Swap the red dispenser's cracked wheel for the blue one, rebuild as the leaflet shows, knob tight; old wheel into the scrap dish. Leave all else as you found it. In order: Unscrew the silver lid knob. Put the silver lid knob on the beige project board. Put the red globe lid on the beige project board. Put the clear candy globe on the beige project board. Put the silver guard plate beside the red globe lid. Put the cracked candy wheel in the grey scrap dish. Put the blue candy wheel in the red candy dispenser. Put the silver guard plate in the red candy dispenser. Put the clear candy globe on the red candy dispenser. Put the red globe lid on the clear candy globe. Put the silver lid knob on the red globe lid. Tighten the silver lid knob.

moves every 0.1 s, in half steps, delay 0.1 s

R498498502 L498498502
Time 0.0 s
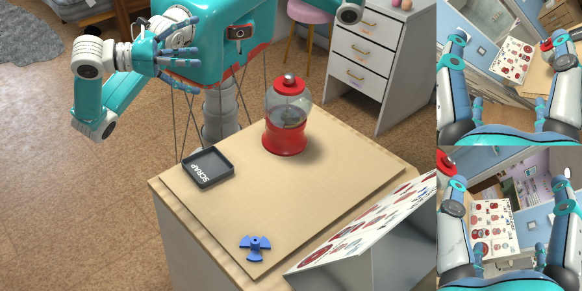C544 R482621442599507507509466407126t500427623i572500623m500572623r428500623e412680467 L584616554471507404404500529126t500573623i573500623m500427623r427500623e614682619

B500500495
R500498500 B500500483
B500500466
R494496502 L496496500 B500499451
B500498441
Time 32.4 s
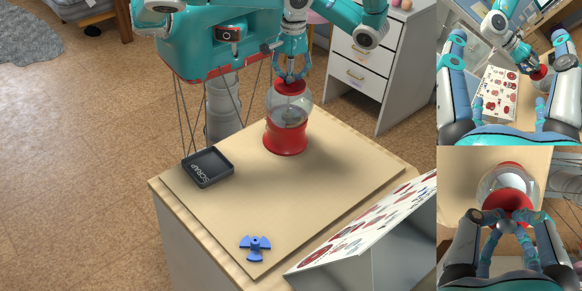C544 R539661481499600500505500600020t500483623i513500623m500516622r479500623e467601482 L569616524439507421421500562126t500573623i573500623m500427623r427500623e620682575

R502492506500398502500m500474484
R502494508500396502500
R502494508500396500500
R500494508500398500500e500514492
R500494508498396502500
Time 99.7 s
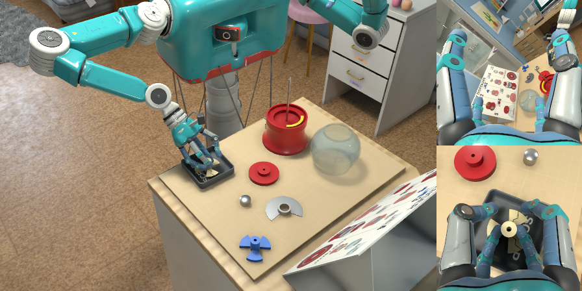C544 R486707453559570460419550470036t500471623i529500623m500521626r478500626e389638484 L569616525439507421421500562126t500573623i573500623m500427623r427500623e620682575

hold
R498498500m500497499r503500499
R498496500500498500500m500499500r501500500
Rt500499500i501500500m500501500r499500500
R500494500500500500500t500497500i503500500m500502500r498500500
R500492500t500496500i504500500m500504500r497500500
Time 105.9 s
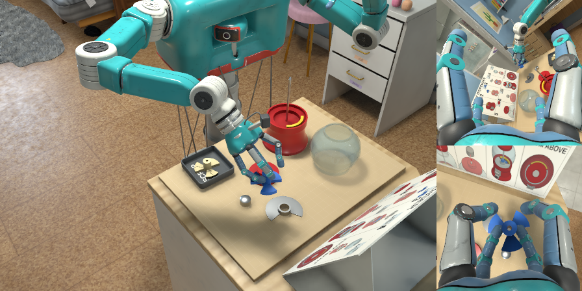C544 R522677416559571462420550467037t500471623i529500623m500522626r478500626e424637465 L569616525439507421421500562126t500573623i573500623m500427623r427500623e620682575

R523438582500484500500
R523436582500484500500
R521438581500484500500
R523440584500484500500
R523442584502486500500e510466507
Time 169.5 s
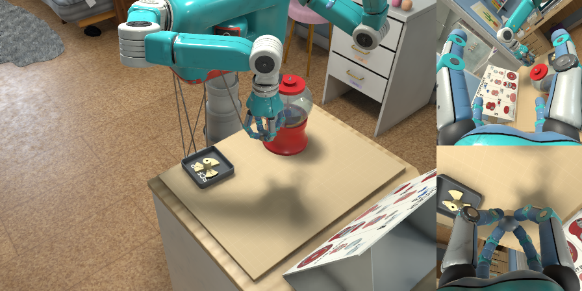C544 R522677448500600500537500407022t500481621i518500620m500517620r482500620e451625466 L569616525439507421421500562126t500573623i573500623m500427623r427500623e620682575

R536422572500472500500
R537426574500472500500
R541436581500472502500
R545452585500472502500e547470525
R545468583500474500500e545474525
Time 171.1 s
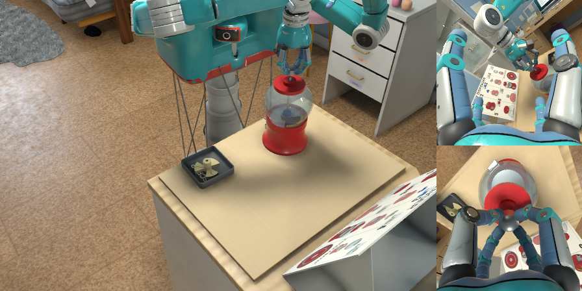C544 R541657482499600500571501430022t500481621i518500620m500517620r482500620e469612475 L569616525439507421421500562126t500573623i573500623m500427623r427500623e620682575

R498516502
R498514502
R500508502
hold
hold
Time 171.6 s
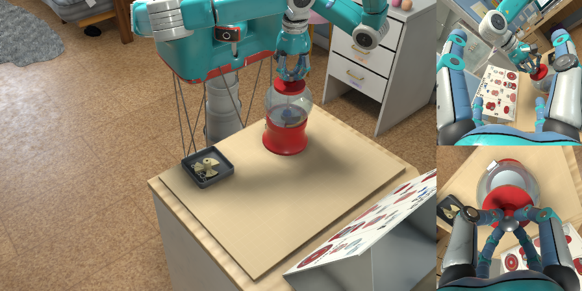C544 R540660482500600500571500429022t500481620i517500620m500517620r482500620e468614474 L569616525439507421421500562126t500573623i573500623m500427623r427500623e620682575

R500504502500514500500
R500504502500536498500
R500504502500566498500
R502504504500594498500e500482508
R502504504502608500500
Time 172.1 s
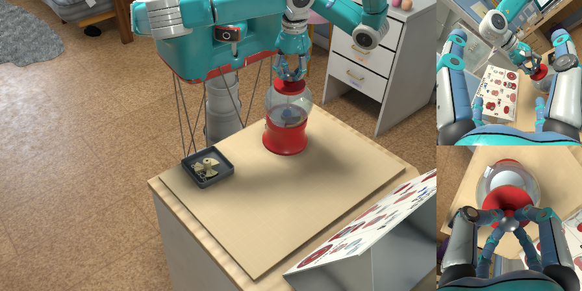C544 R540660482500600500541500409022t500481620i517500620m500517620r482500620e468613475 L569616525439507421421500562126t500573623i573500623m500427623r427500623e620682575

R502502504502610498500
R502502502502610498500
R502502502500610498500e499480512
R502502504500610498500
R502502504502608498500
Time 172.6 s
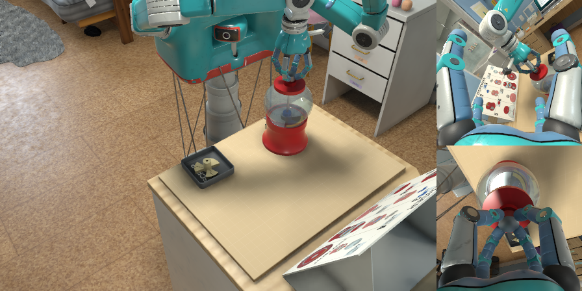C544 R540660482500600500443500418022t500482620i517500620m500517620r482500620e468608477 L569616525439507421421500562126t500573623i573500623m500427623r427500623e620682575

R502502502502608498500e501478514
R502502502500610498500
R502502504500610498500
R504502502502610498500e503478518
R504502502502610498500
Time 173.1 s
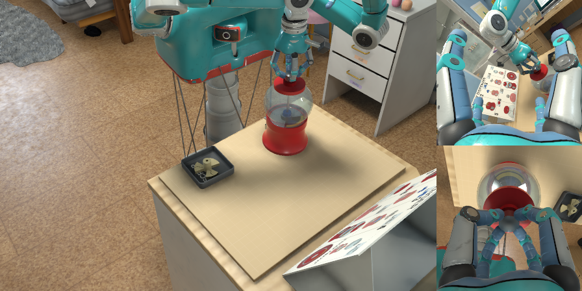C544 R540661482500600500400500506022t500482620i518500620m500517620r482500620e467602481 L569616525439507421421500562126t500573623i573500623m500427623r427500623e620682575

R502502502500610498500
R502502502500610498500
R502502502500610498500e507474524
R502502502500610498500
R502502502500608498500
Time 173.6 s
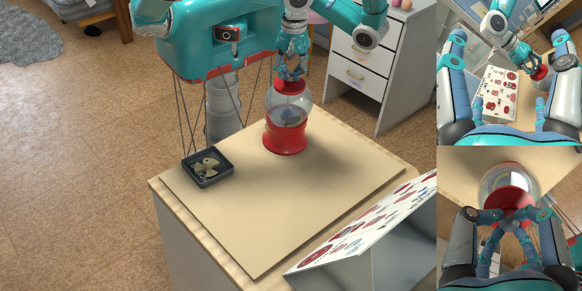C544 R540661482500600500454500589022t500482620i518500620m500517620r482500620e468595487 L569616525439507421421500562126t500573623i573500623m500427623r427500623e620682575

R502502502502610498500
R502502502502610498500
R502502502500610498500e512476535
R502500502500610498500
R502500502502610498500
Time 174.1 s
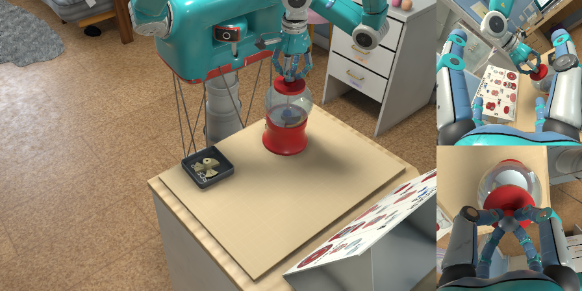C544 R540661482500600500552500585022t500481620i518500620m500517620r482500620e470589494 L569616525439507421421500562126t500573623i573500623m500427623r427500623e620682575

R500500502502602498500
R500500502500564498500
hold
R500500502500504500500
hold
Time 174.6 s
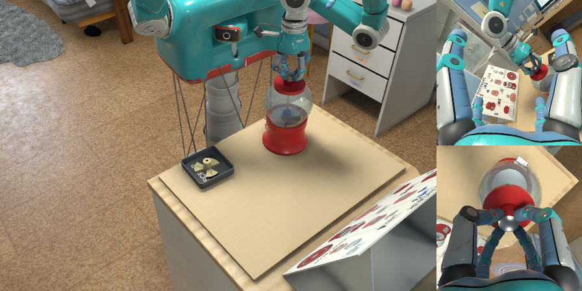C544 R540661482500600500591500542022t500481620i518500620m500517620r482500620e472585500 L569616525439507421421500562126t500573623i573500623m500427623r427500623e620682575

Rt500510495i485500492m500485492r516500491
Rt500504499i494500498m500495498r506500498
R500502502500498500500t500499500i501500500m500501500r499500500
Rt500498500i502500500m500502500r498500500
R500502502500496500500t500497500i503500500m500503500r497500500
R500500502500484500500t500496500i504500500m500504500r497500500
R500498502500468500500i503500500r497500500
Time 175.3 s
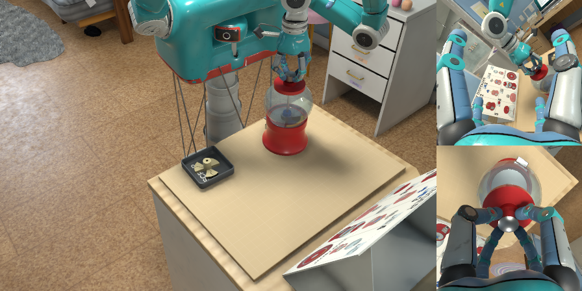C544 R540661482500600500590500543027t500478621i520500621m500519620r480500621e473586500 L569616525439507421421500562126t500573623i573500623m500427623r427500623e620682575

R498496502498438500500t500497501i505500501m500505501r495500501
R498496502498410502500t500497502i505500502m500506502r494500502
R498498502498396502500t500496502i506500502m500506502
R500498500498394502500m500505502r496500501e492520473
R500498500498394502500i503500501
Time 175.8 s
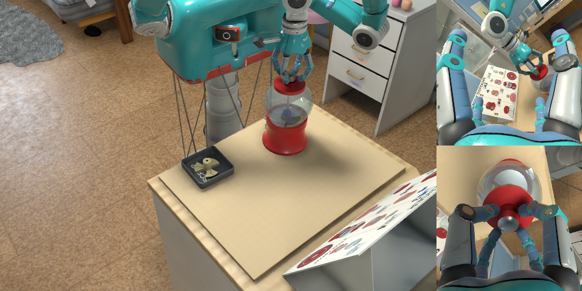C544 R540661482500600500545500589039t500473623i526500622m500526622r473500622e470589494 L569616525439507421421500562126t500573623i573500623m500427623r427500623e620682575

R498496502500392502500t500498501m500502501
R498496502500392502500t500499500r499500500
R500498500498394502500t500499500m500501500
R500498502498394502500e495520480
R498498502500394502500m500501500
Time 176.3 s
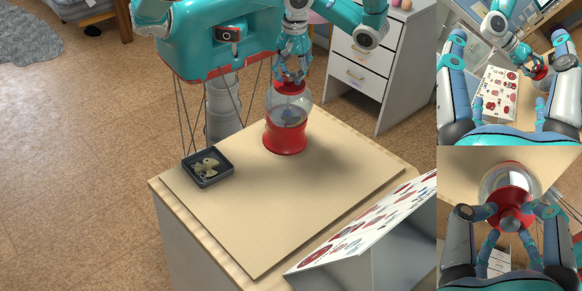C544 R541661482500600500448500585045t500471623i529500623m500529623r471500623e468596487 L569616525439507421421500562126t500573623i573500623m500427623r427500623e620682575

R498498502500394500500
R498498500498394500500
R498496502498392502500e499518486
R500496502498392502500
R500498502498394502500
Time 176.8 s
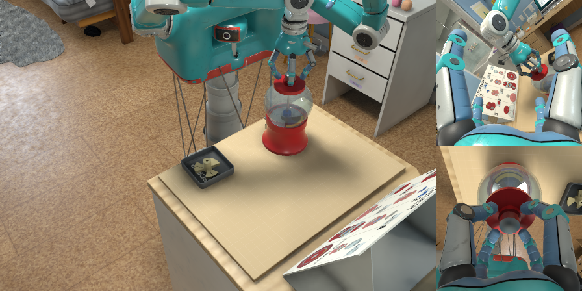C544 R540661482500600500400500501046t500470623i529500623m500529623r471500623e467601481 L569616525439507421421500562126t500573623i573500623m500427623r427500623e620682575

R498498502500394502500
R498498502500392502500
R500498502498394502500e503518490
R500498502498394502500
R500496502500392502500
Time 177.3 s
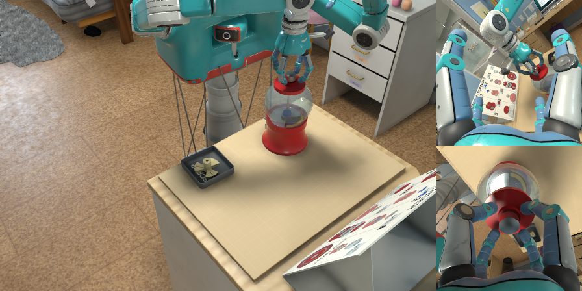C544 R540661482500600500446500416046t500470623i529500623m500529623r471500623e467608477 L569616525439507421421500562126t500573623i573500623m500427623r427500623e620682575

R500496500500392502500
R498498502498394502500e502516492
R498498502498394502500
R498496502500394502500
R500498502500394502500
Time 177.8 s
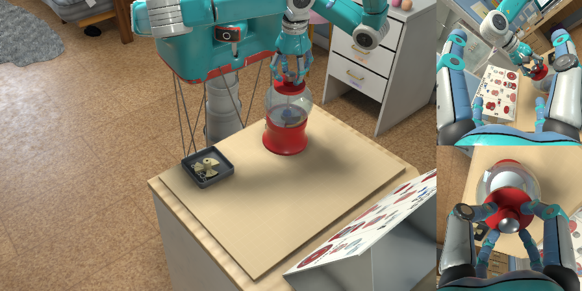C544 R540661482500600500544500410046t500470623i529500623m500529623r471500623e468613475 L569616525439507421421500562126t500573623i573500623m500427623r427500623e620682575

R500498502498400502500e502512496
R498498502498438502500
R498496502500478500500
hold
hold
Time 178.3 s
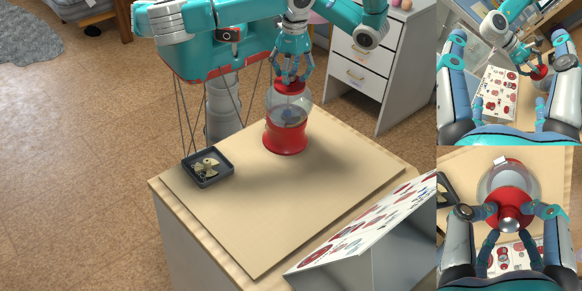C544 R540661482500600500591500458046t500470623i529500623m500529623r471500623e469616474 L569616525439507421421500562126t500573623i573500623m500427623r427500623e620682575

Rt500504500i496500500m500496500r503500500
R500498502500502500500t500505500i495500500m500495500r504500500
R500498502500504500500t500505500m500495500
R500496502500506500500t500505500i495500500m500495500r504500500
R498496502500514500500t500505500i495500500m500495500r504500500
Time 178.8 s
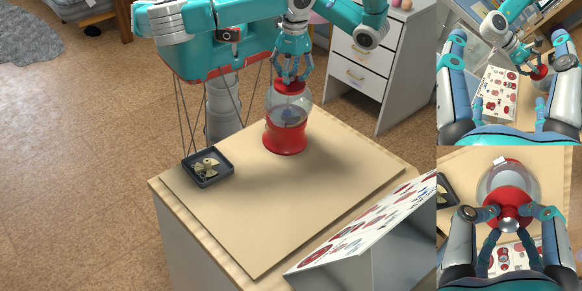C544 R540661482500600500590500456036t500475623i525500623m500525623r474500623e469616474 L569616525439507421421500562126t500573623i573500623m500427623r427500623e620682575

R498498502500530500500t500505500i495500500m500495500r504500500
R498498502500562498500t500505500i495500500m500495500r504500500
R500496502500592498500t500505500i495500500m500495500r504500500
R500496502500604498500t500500499i495500500m500495500r504500501e498480508
R500498500500606498500t500499500i495500500m500499500r504500501
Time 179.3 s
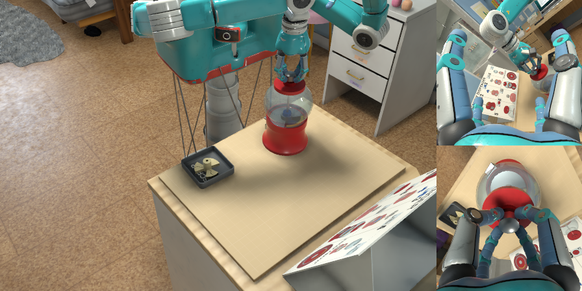C544 R540661482500600500553500415024t500481624i518500623m500519624r479500623e468614474 L569616525439507421421500562126t500573623i573500623m500427623r427500623e620682575

R498496500502606498500i494500500r501500500
R498498502502608498500t500509497i489500495m500488495r510500495e495480510
R498498502500608498500t500517492i479500487m500478488r521500488
R498498502500608498500t500520489i474500482m500473483r526500484
R498496502502606498500t500514493i480500488m500479488r520500489
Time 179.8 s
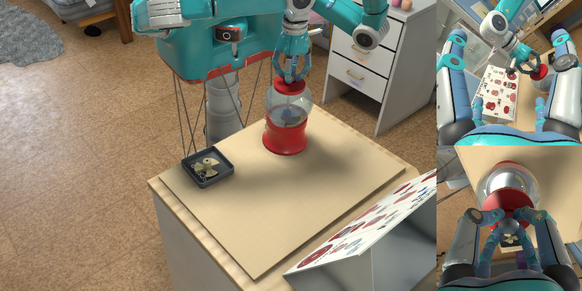C544 R540661482500600500456500410021t500483623i516500623m500517623r481500623e468609477 L569616525439507421421500562126t500573623i573500623m500427623r427500623e620682575

R498494504502606498500t500515492i479500487m500478487r521500488e497476514
R498494504500606498500
R500494504500606498500t500516492i478500487m500477487r522500488
R500494504500608498500t500518490i475500484m500475484r524500486
R500494504500608498500t500519489i473500482m500472482r527500484e501474520
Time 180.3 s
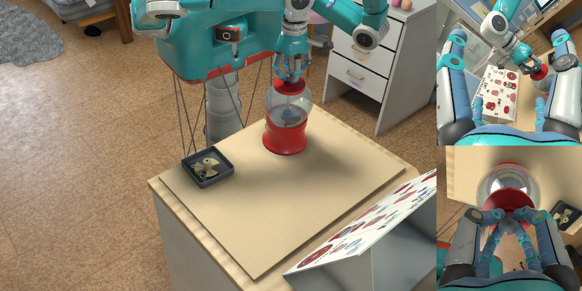C544 R540661481500600500401500489020t500483623i516500623m500517623r482500622e467603480 L569616524439507421421500562126t500573623i573500623m500427623r427500623e620682575

R500494504500606498500
R502494504500606498500
R502494504502606496500r526500484
R502494504500608496500e503472524
R502494504500606498500
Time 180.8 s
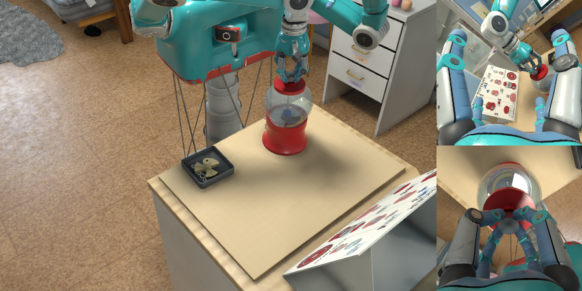C544 R540662482500600500438500579020t500483623i516500623m500517623r482500622e468597485 L569616524439507421421500562126t500573623i573500623m500427623r427500623e620682575

R502494504500606498500
R502494502502606496500
R504494502502606496500e510476531
R504494502500608498500
R504494502500608498500
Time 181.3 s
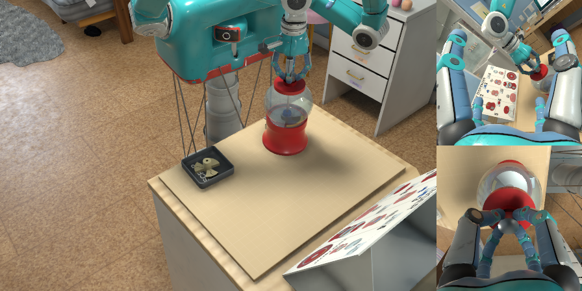C544 R540662482500600500534500594020t500483623i516500623m500516623r482500622e469591492 L569616525439507421421500562126t500573623i573500623m500427623r427500623e620682575

R502494502500606498500
R502492500500598498500
R502492500500562498500
hold
hold
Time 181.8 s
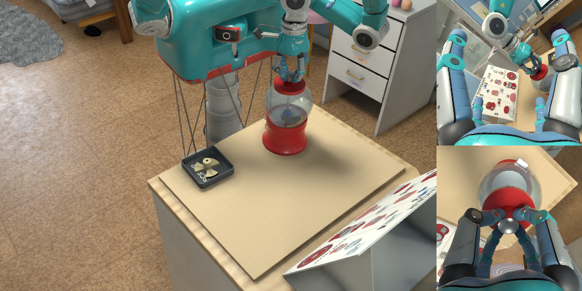C544 R540662482500600500590500543020t500483623i516500623m500516623r482500622e472586499 L569616525439507421421500562126t500573623i573500623m500427623r427500623e620682575

R502492500498500500500
hold
hold
R502492500500498498500t500515492i479500488m501478488r520500489
Rt500505498i492500497m500492497r507500497
R502494500498496498500t500499500i501500500m500501500r499500500
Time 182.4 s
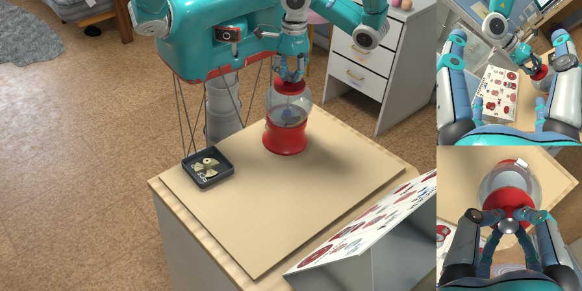C544 R540662482499600500591500542020t500483623i516500623m500516623r482500623e472586500 L569616525439507421421500562126t500573623i573500623m500427623r427500623e620682575

R502494500498494500500t500498500i502500500m500502500r498500500
R500494500500484500500t500497499i503500499m500503499r497500499
R500496500500466500500t500497499i503500499m500504499r496500499
R498498502498436502500t500495500i507500499m500506500r495500500
R498498502498408502500i507500500r497500501
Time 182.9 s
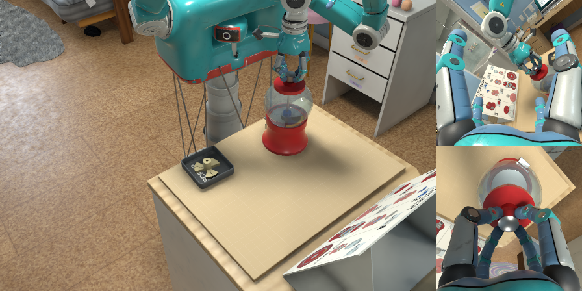C544 R540661482500600500584500554027t500479623i520500623m500520623r479500622e472586498 L569616525439507421421500562126t500573623i573500623m500427623r427500623e620682575

R500498502500396502500t500498501i504500500r498500501
R498498500500394502500
R498498500498392502500
R498498502498392502500e493518478
R500498502498394502500
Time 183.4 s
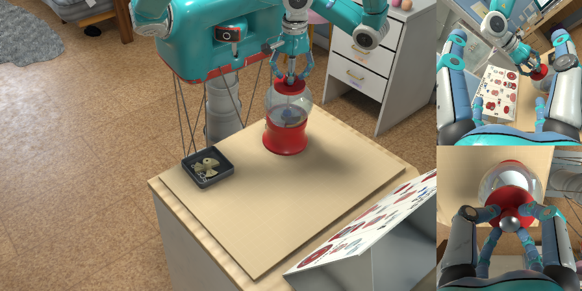C544 R540661482500600500505500600035t500475624i525500623m500524623r475500623e469592490 L569616525439507421421500562126t500573623i573500623m500427623r427500623e620682575

R500498502498394500500
R498498502500394500500
R498498502500394502500
R500498502498392502500
R500498502498392502500e499518486
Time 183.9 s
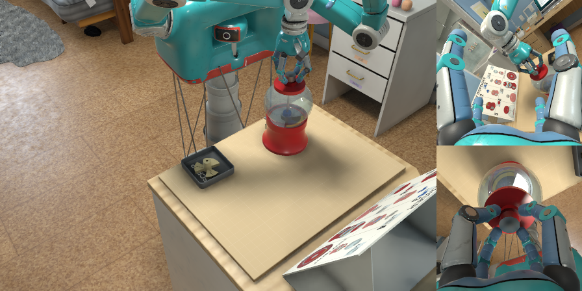C544 R540661482500600500418500557035t500475624i525500623m500524623r475500623e467599484 L569616525439507421421500562126t500573623i573500623m500427623r427500623e620682575

R498498500498394502500
R500496502498394502500
R498498502500394502500
R500498502500392502500
R500496502498392502500e501520488
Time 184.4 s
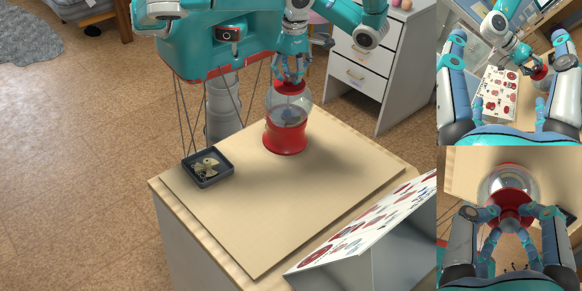C544 R540661482500600500408500460035t500475624i525500623m500524623r475500623e467605479 L569616525439507421421500562126t500573623i573500623m500427623r427500623e620682575

R498496502498394502500
R498498502500394502500
R500498502500394502500e501520490
R500498502500392502500
R500498502498392502500
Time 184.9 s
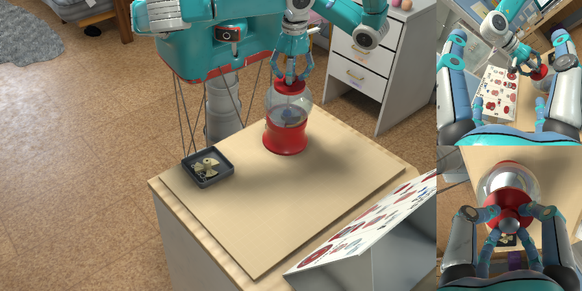C544 R540661482500600500486500401035t500475624i525500623m500524623r475500623e468610476 L569616525439507421421500562126t500573623i573500623m500427623r427500623e620682575

R498498502498394502500e500512494
R498498502500394502500
R498496502500392502500
R500498500500400502500
R500498502498438500500
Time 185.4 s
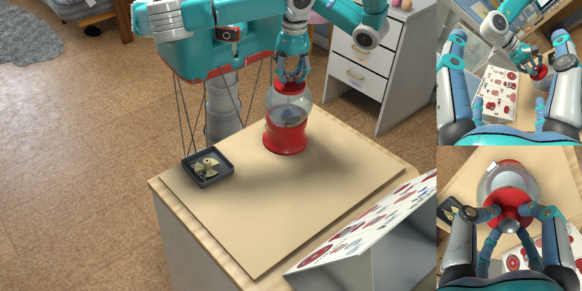C544 R540661482500600500577500436035t500475624i525500623m500524623r475500623e468615474 L569616525439507421421500562126t500573623i573500623m500427623r427500623e620682575

hold
R498496502500496500500
hold
hold
R500498502500502500500t500505500i496500500m500496500r504500500
